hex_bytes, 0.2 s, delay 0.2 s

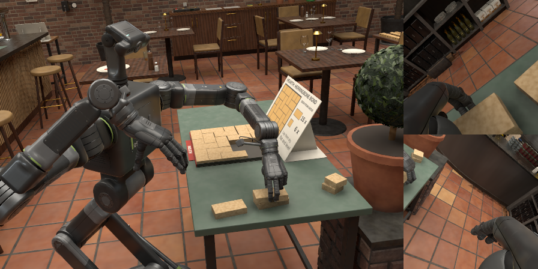R -134 434 804, 0 100 0, 100 0 -7, 96, tips 15 -12 123, 21 106 124, 4 106 125, -13 107 122, -28 104 102. L 192 736 1111, 1 100 0, -10 0 99, 52, tips 15 -13 125, 24 -80 125, 6 -80 125, -10 -40 65, -21 -39 58. Base. Camera 783, -3 41 91, 100 7 0

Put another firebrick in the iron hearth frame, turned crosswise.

7FE8058018008008000008008008008008008008008008008008008008008008007FE81C7C37FF8007E49F18067EE7F97FE8167F980180F7F88008017F07FD7FF7F3800800800
